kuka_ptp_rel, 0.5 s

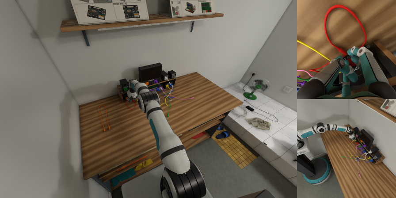R joints 4 72 43 3 47 -8, 868 -47 39, 31 1 -95, 95 3 31, 31, tips 0 28 100, 17 -6 146, 14 16 147, -13 17 147, -17 -6 146. Torso joints 683. Base. Camera 20 153 835, 67 -30 -68, -41 -91 0

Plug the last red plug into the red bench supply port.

PTP_REL {A1 0.00, A2 0.13, A3 -0.20, A4 -0.01, A5 0.09, A6 0.01}
GRIP(41.6)
SET_thumb({thumb_x 0.0, thumb_y -0.1, thumb_z -1.9})
SET_middle({middle_x 3.3, middle_y 6.9, middle_z -0.3})
SET_ring({ring_x -2.4, ring_y 6.5, ring_z -1.1})
